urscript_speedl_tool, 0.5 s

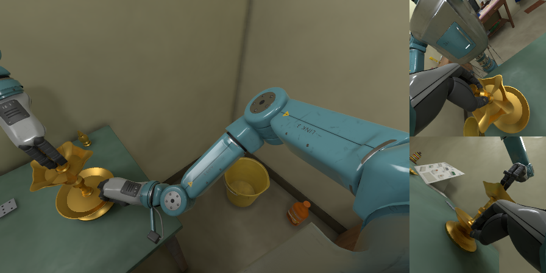R -266 511 226, -65 74 17, -72 -67 19, 0, tips 15 37 123, 21 50 124, 5 50 124. L -338 352 246, 1 100 0, -75 0 66, 21, tips 18 -29 124, 20 -65 125, 3 -64 125. Base. Head -28 49. Camera 572, 0 75 66, 100 0 0

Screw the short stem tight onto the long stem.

speedl(in_tool([0.000, 0.000, 0.000, 0.00, 0.00, 0.00]), a=5) # right
rq_move(255) # right
set_thumb([0.000, 0.000, 0.000]) # right
set_index([0.000, 0.000, 0.000]) # right
set_middle([0.000, 0.000, 0.000]) # right
speedl(in_tool([-0.001, 0.000, 0.000, -0.01, 0.00, 0.06]), a=5) # left
rq_move(241) # left
set_thumb([-0.004, 0.000, 0.000]) # left
set_index([0.001, -0.003, 0.001]) # left
set_middle([0.001, 0.003, -0.001]) # left
set_base([0.000, 0.000, 0.000])
set_head([0.00, 0.00])
